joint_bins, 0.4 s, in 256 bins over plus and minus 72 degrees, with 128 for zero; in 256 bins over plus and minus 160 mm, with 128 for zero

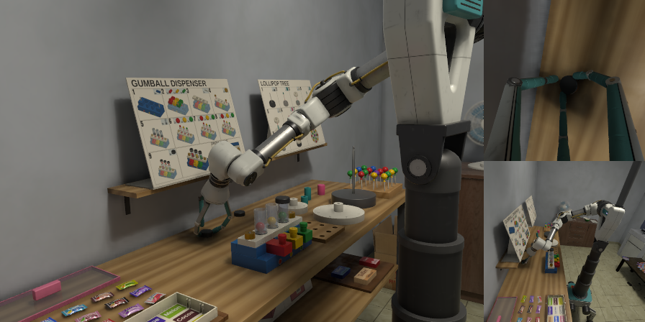R joints 66 5 -114 73 36 -64 -74, 673 58 820, 52 -10 -85, -84 16 -53, 38, tips 0 -21 198, 26 12 199, -24 10 199. Torso joints 501. Base. Camera -308 808 1235, 72 -68 -16, -69 -72 -4

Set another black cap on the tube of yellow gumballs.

131 131 132 132 145 128 118 42 128 126 129 128 130 129 125 130 129 128 128 128 128
